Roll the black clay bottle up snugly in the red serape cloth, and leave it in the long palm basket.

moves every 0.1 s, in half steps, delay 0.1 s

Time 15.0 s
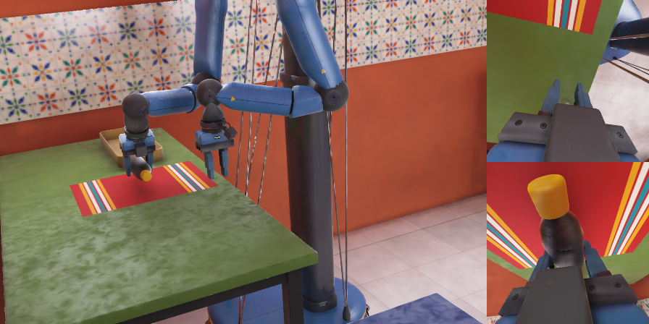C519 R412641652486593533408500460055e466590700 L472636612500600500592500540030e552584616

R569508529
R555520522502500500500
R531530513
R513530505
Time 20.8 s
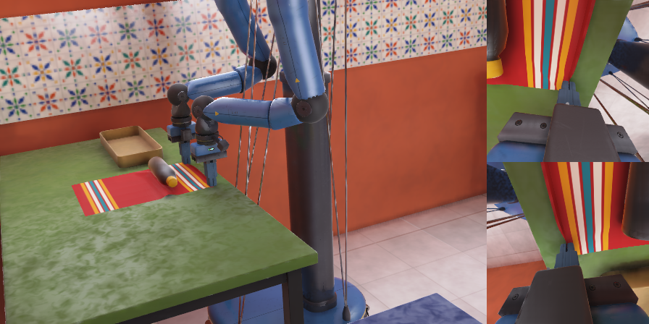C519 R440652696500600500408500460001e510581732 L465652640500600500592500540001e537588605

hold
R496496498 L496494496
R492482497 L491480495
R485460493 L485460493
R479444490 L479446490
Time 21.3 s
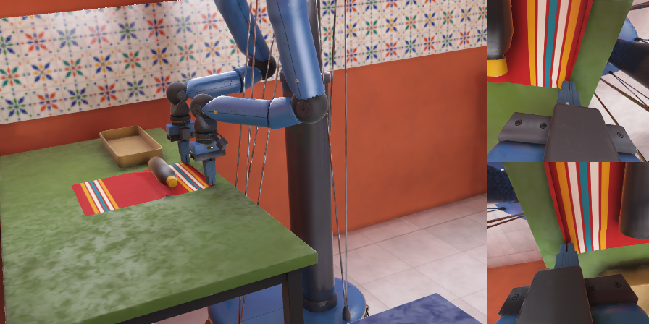C519 R439650696500600500408500460001e510582732 L464650639500600500592500540001e536589605

R468442483 L466442483
R458446478 L456448478
R445460474 L445462474
R437474470 L437474470
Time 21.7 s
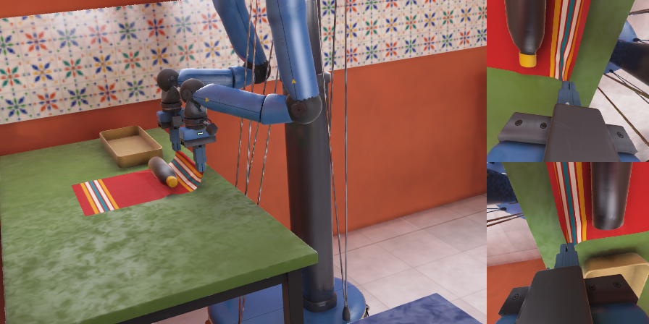C519 R431636692500600500408500460001e500586726 L456636635500600500592500540001e529590611

R432486469 L432488467
R430496467 L430498467
R434506469 L435506471
R439512472 L439512472
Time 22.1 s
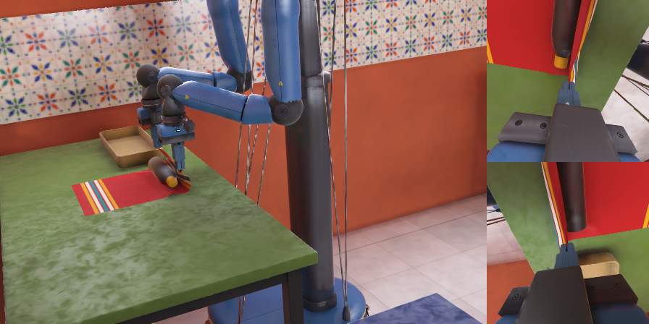C519 R416634684500600500408500460001e485590719 L440634628500600500592500540001e516591615

R441518474 L441516474
R443520476 L445520476
R450526479 L449528477
R456534480 L458534480
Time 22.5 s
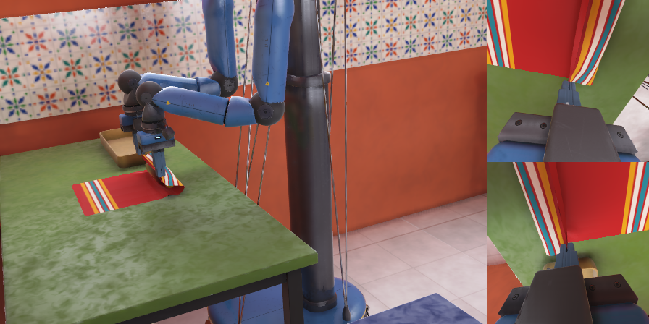C519 R403637679500600500408500460001e473591713 L428637622500600500592500540001e505590615

R470542487 L470542487
R485546493 L485548493
R498544500 L498546500
R508538503 L509538505
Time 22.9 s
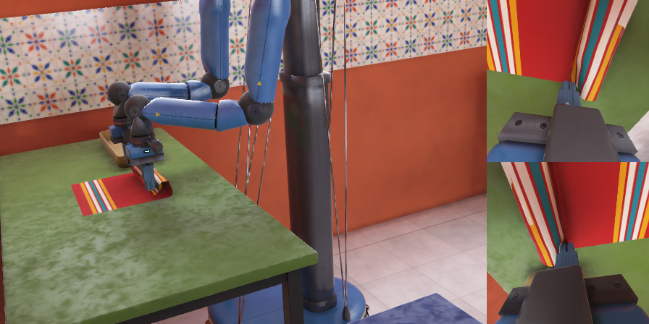C519 R398645676500600500408501460001e470591711 L422645620500600500592500540001e502590615

R517526506 L517526506
R519514508 L519514506
R513508507 L511504505
R504504502
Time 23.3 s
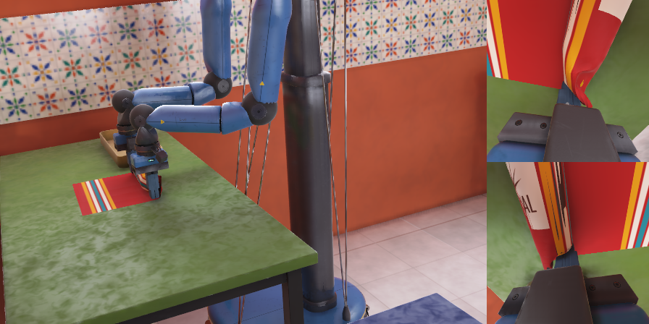C519 R401651678500600500408500460001e473591713 L425651621500600500592500540001e505590615

L502504500
hold
hold
hold
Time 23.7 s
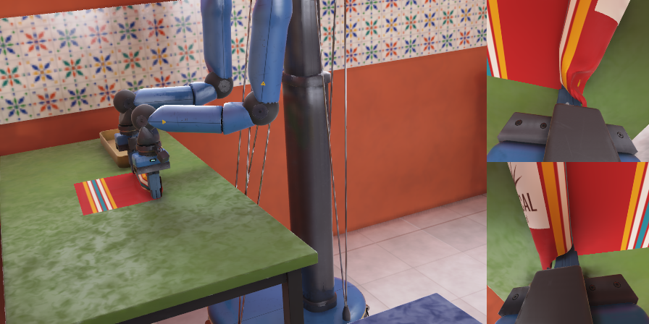C519 R401651678500600500408500460001e473591713 L425651621500600500592500540001e505590615

R502504502
hold
hold
hold
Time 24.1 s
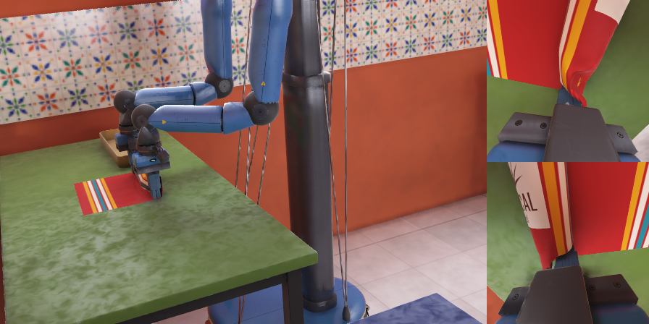C519 R401651678500600500408500460001e473591713 L425651621500600500592500540001e505590615

R500502500500500500512 L500502500500500500513
hold
hold
hold
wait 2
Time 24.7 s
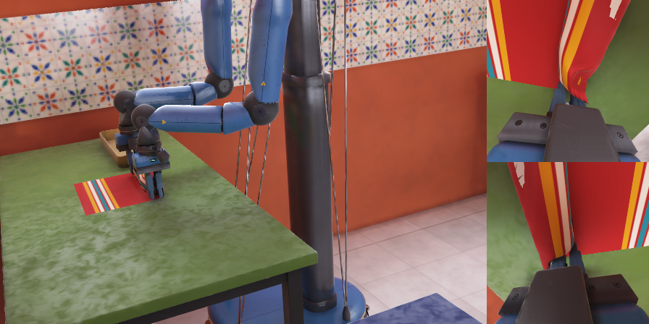C519 R401651678500600500408500460013e473591713 L425651621500600500592500540014e505590615

R500498500 L500496500
R500486500 L500486500
R498468500500500500508 L498468498500500500508
R498448498 L496446498
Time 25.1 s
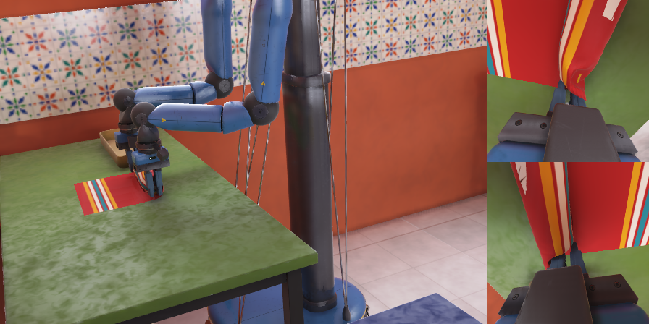C519 R401647678500600500408500460021e473591713 L425647621500600500592500540014e505590615

R503440492500500500505 L501436486500500500523
R518444482 L510442465
R537462468 L524460441500500498523
R556486454500502500500 L534484422
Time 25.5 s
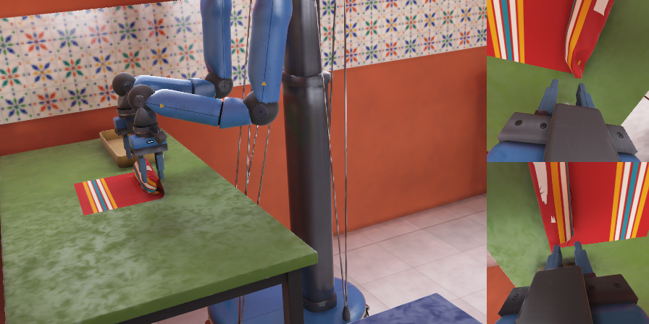C519 R405635674500600500408500460026e473591713 L427635614500600500592500540051e506590614

R565500445500506500500 L536500418500500500517
R566504443500506500500 L534506424
R560508443500506500500 L526506439498500500505
R555514450500506498500 L516504460
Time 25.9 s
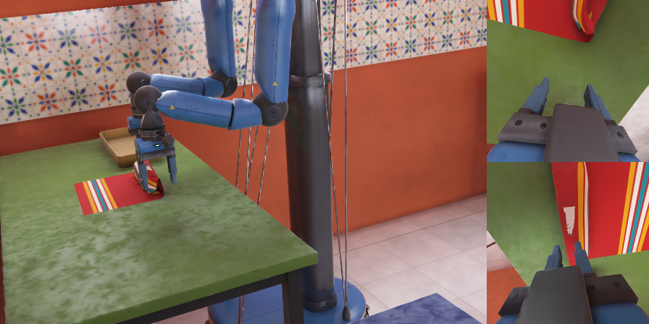C519 R417635663499600500407499463026e476591715 L434635599500600500592500540073e511591613

R538520464500506498500 L508502479
R518524484
R497520494
R481512492
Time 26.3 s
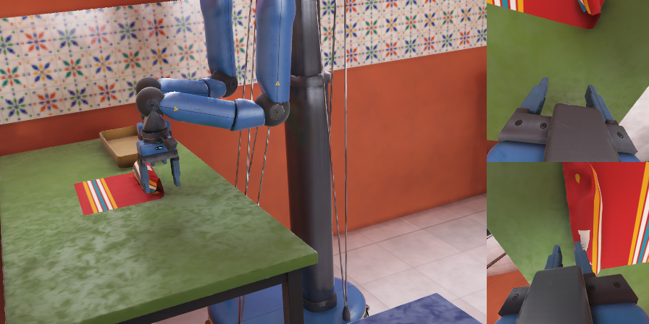C519 R423639657500600501406500467026e476591716 L436635595500600500592500540073e512591613

R464504486
R448502481
R437506478
R435508479
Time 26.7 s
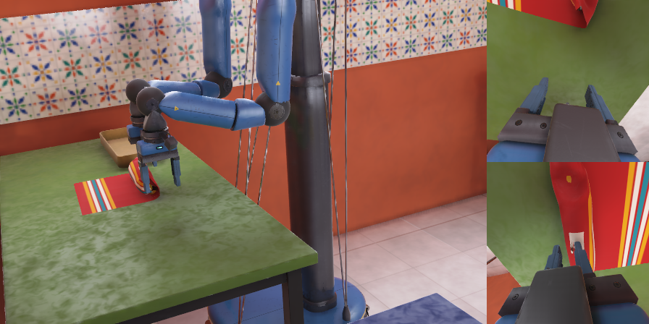C519 R413639653499600500406500467026e469591709 L436635595500600499592500540073e512591613

R437508478
R437508478
R437506478
R435504479
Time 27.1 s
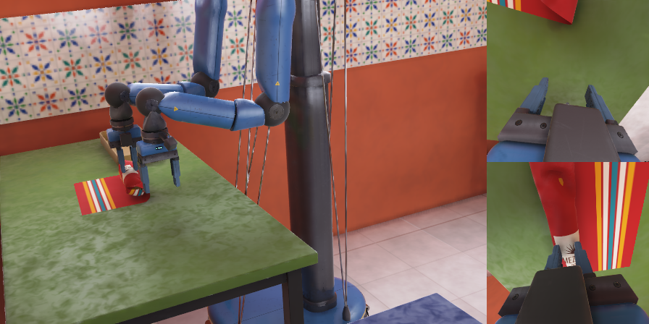C519 R401639649500600500406500467027e462589702 L436635595500600499592500540073e512591613

R444508480
R456508484
R473508491
hold
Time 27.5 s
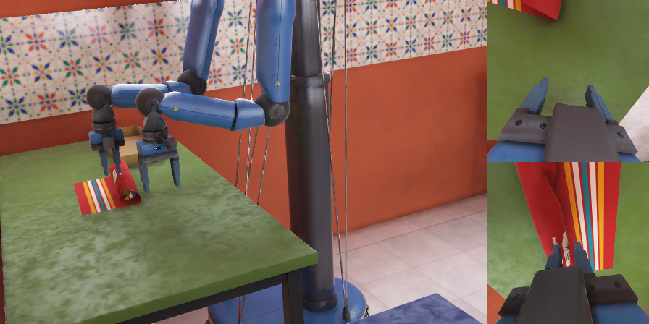C519 R389639644500600501406501467026e451586695 L435635595500600499592500540073e512591613

L502502500
hold
hold
hold
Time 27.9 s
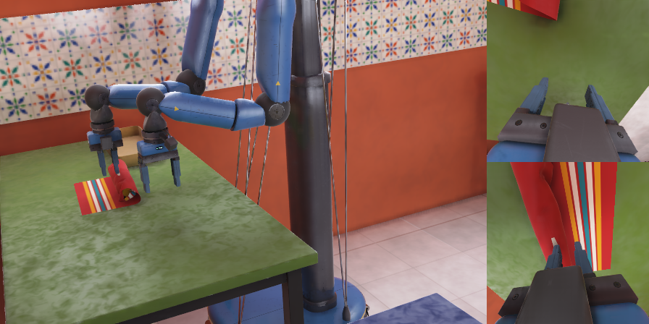C519 R389639644500600500406500467026e451586694 L436635595500600499592500540073e512591613

hold
hold
R500492500
R506480503500500500503
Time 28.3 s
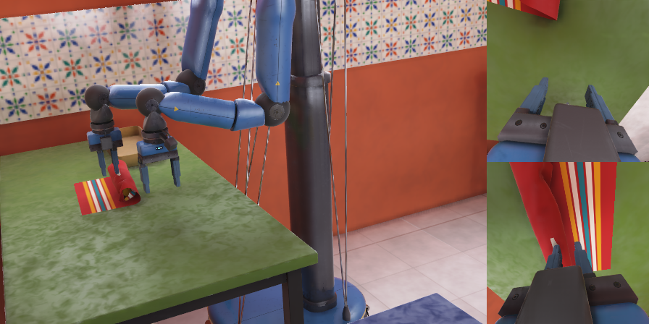C519 R389639644500600501406500467026e451586695 L436635595500600499592500540073e512591613

R533482513
R567490523500500500506
R582500530500498500500
R577510528
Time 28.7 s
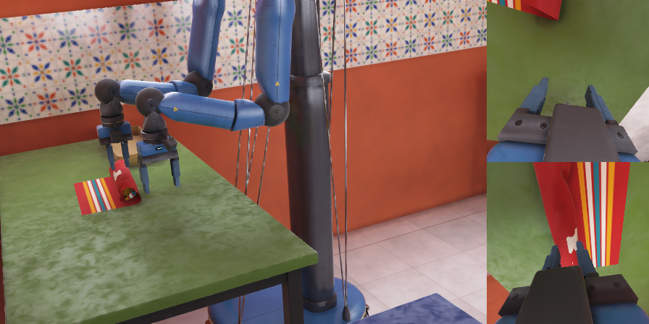C519 R401635649500600500406500466032e460589701 L436635595500600500592500540073e512591613

R550522519
R517526506500500500500
R492520497
R477510492
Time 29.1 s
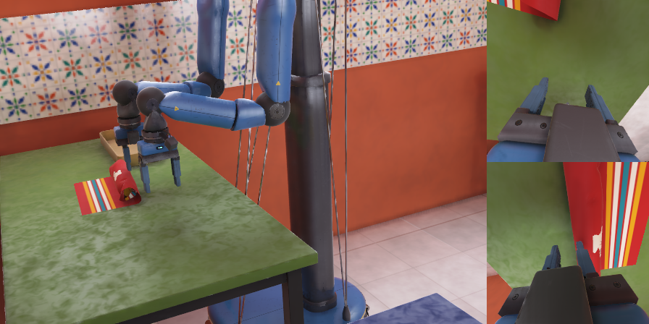C519 R407640651500600500406500466032e465590705 L436635595500600499592500540073e512591613

R460502486
R448504481
R442506480
R441508478
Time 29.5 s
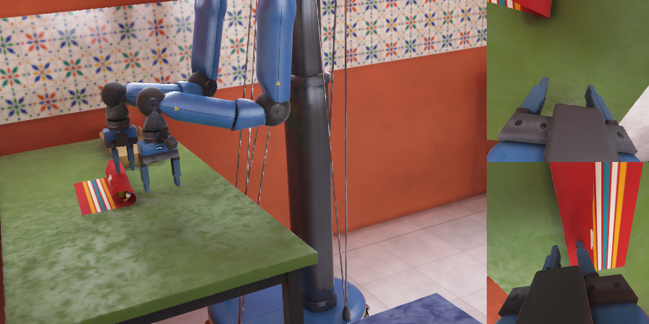C519 R397639647499600500406499466032e457588699 L436635595500600499592500540073e512591613

R441508478
R441508478
R441504478
R441500478
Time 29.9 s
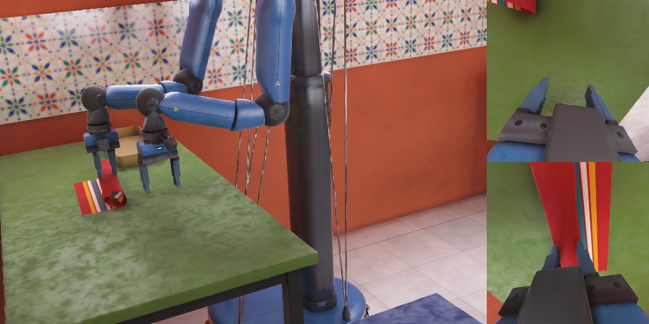C519 R384639642500600500406500466032e446584691 L436635595500600499592500540073e512591613

R442506480
R444508480
R454508485
R471508489
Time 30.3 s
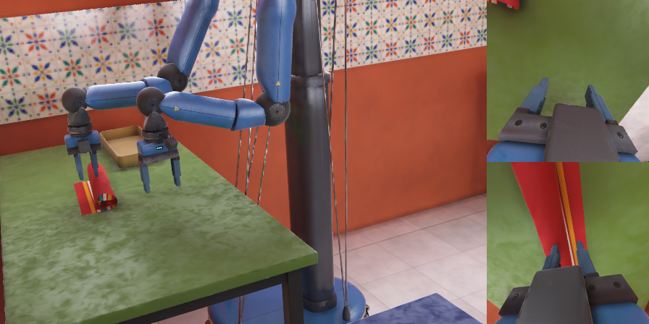C519 R372639638500600501406500466032e436578685 L436635595500600499592500540073e512591613

R487506495
hold
R500504502
hold
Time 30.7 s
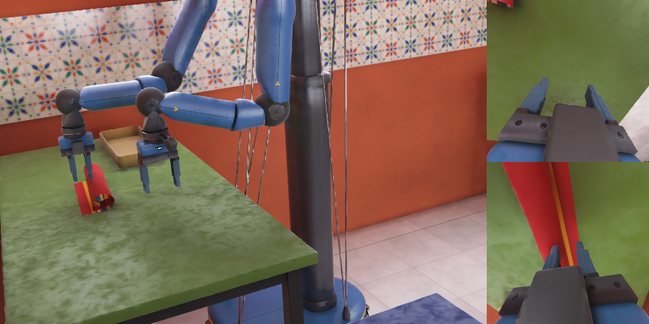C519 R370639638500600500406500466032e435577684 L436635595500600499592500540073e512591613

R500504500
R500494498
R502484500500500500504
R527482509
